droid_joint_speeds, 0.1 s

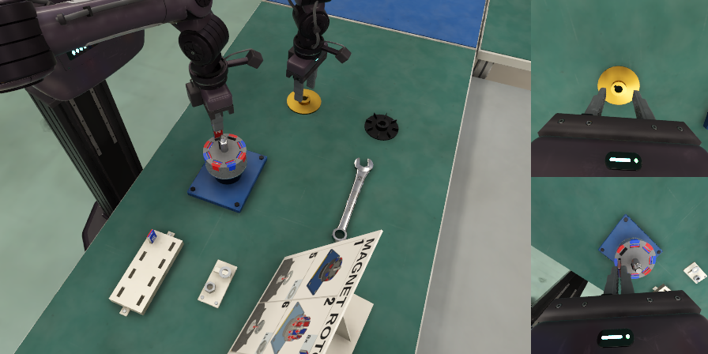R joints 117 2 -105 105 -69 23 -47, 364 68 151, 0 0 -100, 87 -49 0, 4. L joints 116 72 -130 115 -72 0 132, 398 352 45, 0 0 -100, 4 -100 0, 48. Torso joints 732. Base. Camera 812 -339 812, -35 45 -82, 79 61 -1

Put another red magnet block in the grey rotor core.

[-0.05, -0.03, -0.05, -0.04, 0.03, -0.05, -0.02, 1.00, 0.00, 0.00, 0.00, 0.00, 0.00, 0.00, 0.00, 0.56, 0.000, 0.000, 0.000, 0.00]
